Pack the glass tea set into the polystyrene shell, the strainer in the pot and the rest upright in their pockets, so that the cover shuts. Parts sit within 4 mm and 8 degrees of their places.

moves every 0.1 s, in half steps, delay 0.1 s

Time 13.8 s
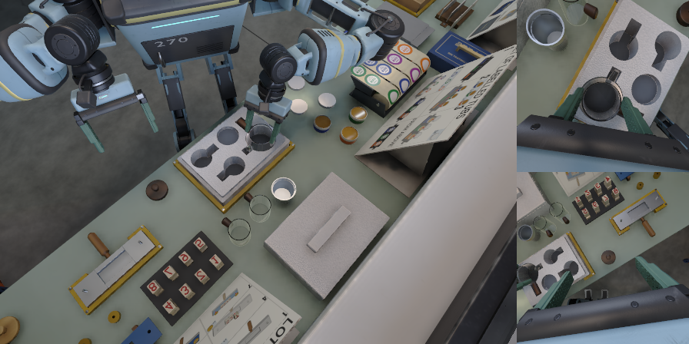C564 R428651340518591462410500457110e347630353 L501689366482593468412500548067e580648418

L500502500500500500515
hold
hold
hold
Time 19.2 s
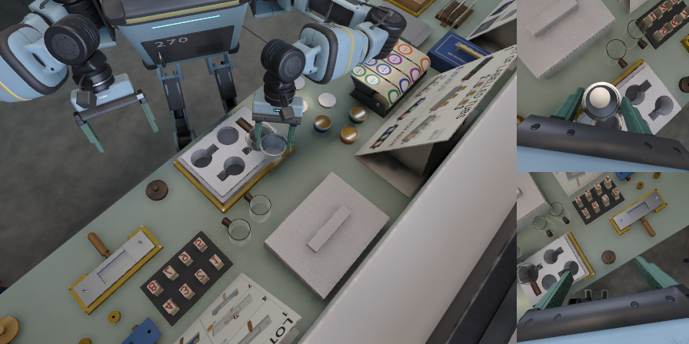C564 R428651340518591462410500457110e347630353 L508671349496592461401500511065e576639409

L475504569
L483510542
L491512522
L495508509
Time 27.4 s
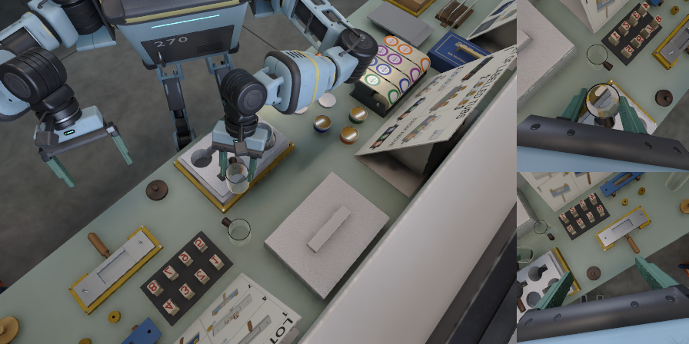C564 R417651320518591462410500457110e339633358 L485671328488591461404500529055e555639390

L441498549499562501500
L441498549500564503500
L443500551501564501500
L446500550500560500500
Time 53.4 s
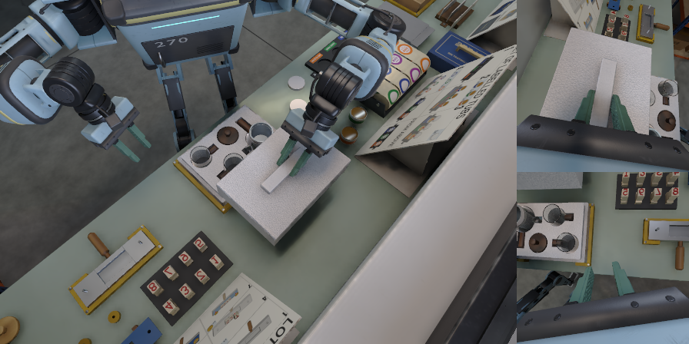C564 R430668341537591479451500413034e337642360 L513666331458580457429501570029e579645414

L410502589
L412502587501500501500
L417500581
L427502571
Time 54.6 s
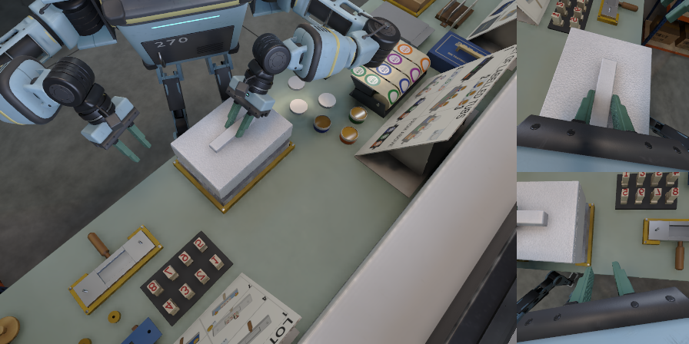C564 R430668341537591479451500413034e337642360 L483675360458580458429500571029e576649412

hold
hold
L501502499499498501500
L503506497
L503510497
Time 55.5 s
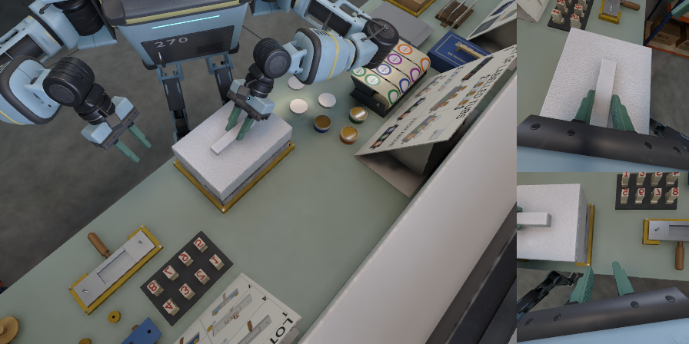C564 R430668341537591479451500413034e337642360 L484678360458580457429500570029e577651413

L500512500
L500512500
L500512500
L500510500
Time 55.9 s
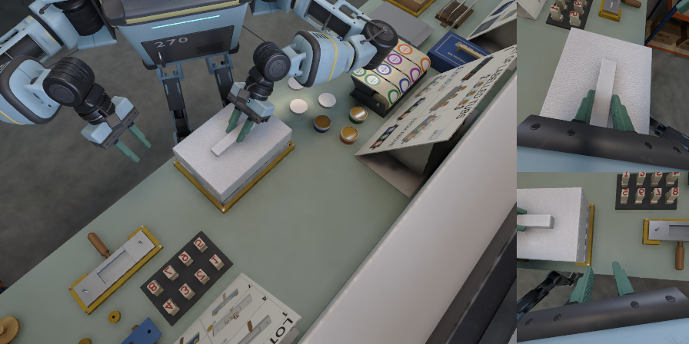C564 R430668341537591479451500413034e337642360 L484681360457580457429500570029e577652414

L500510500
hold
L500500500500500500500
hold
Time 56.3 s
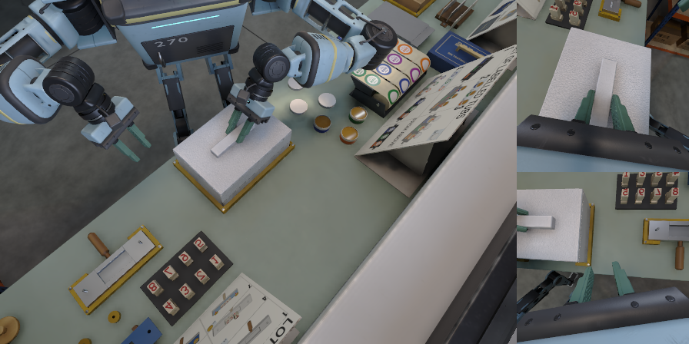C564 R430668341537591479451500413034e337642360 L483681360457579457429500570029e577653414

hold
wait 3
L501500499500500500523
hold
hold
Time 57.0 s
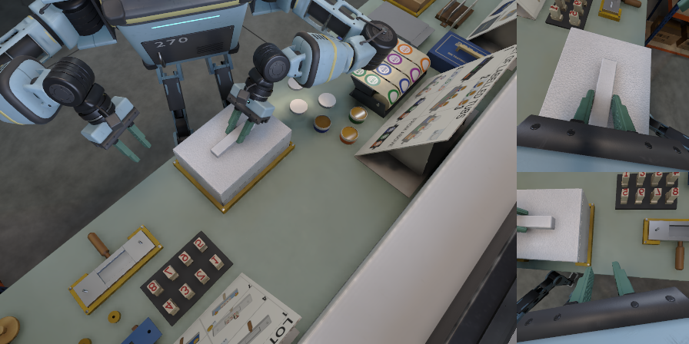C564 R430668341537591479451500413034e337642360 L483681360457579457429500570039e577653414

hold
L500498500500500500484
L500490500
L501476501500500500513
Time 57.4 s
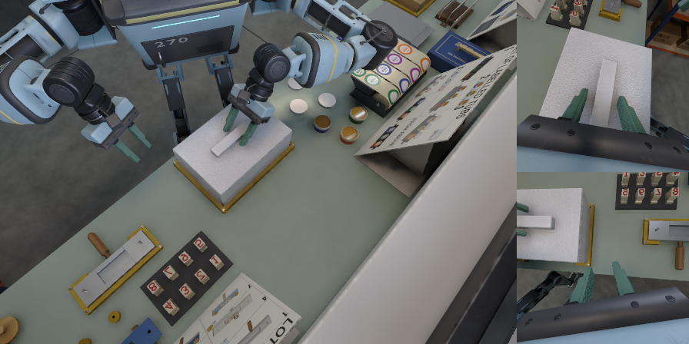C564 R430668341537591479451500413034e337642360 L484681360457579457429500570050e577653414

L501456501
L506440503501498499540
L521438506504494498529
L540442510507488495528
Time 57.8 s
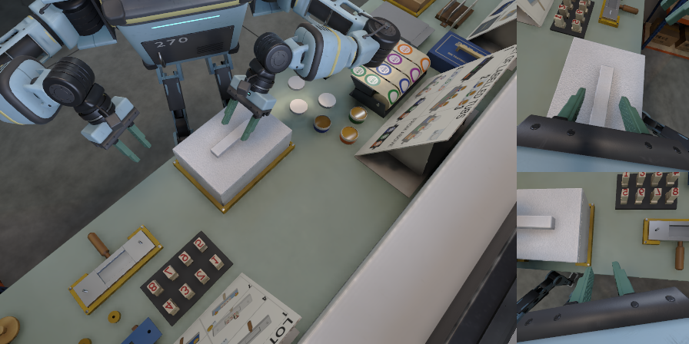C564 R430668341537591479451500413034e337642360 L484672360458580457428500570067e577648413

L562450516510482493500
L576454521511480491511e526452540
L580458522511480491500
L572464520511480491504
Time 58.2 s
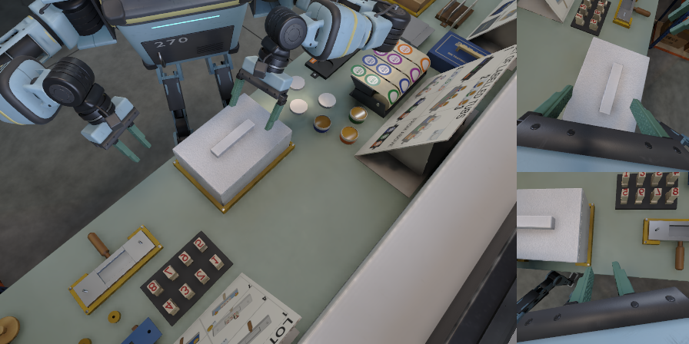C564 R430668341537591479451500413034e337642360 L497661363467584458421500561106e581639418

L552476515508486494500
L530484509506492497500
L513492504
hold
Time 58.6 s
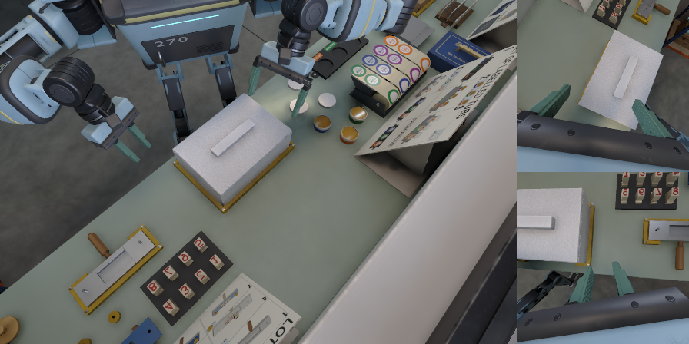C564 R430668341537591479451500413034e337642360 L509655367475588460414500552110e585635425

hold
L500502500
hold
hold
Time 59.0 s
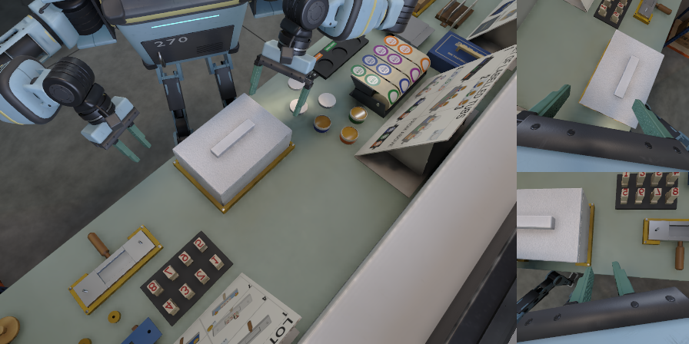C564 R430668341537591479451500413034e337642360 L509654367476588460414500551110e585634425

hold
hold
hold
hold
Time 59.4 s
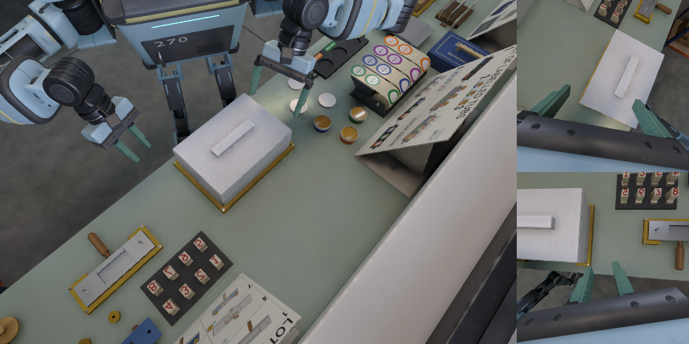C564 R430668341537591479451500413034e337642360 L509655367476588460414500551110e585634425

done
